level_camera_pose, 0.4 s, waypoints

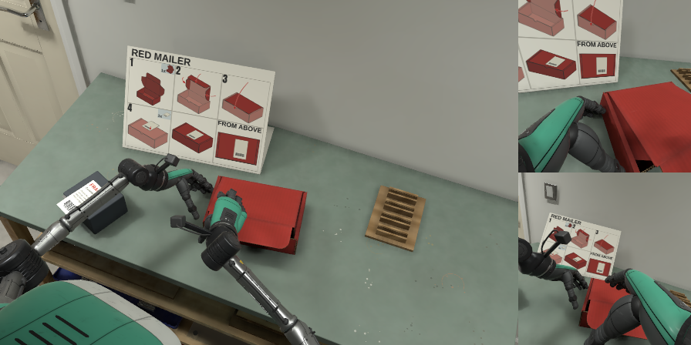R -82 1108 753, -30 87 40, 39 -27 88, 96, tips 15 -12 123, 21 106 124, 4 106 125, -13 107 122, -28 102 104. L -117 1218 878, 61 71 -35, -26 -24 -94, 96, tips 15 12 123, 21 -98 126, 4 -106 126, -12 -107 122, -28 -104 102. Base. Camera 1280, 2 78 63, 100 -3 0
R480777438470587540539473588096t500500500i500500500m500500500r500500500l500500500 L471805470561571465474476406096t500500500i500500500m500500500r500500500l500500500 B500500500

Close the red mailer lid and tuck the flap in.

R480778439469587539538473588096t501500500l500502499 L470803470561571466475476406096t499500500
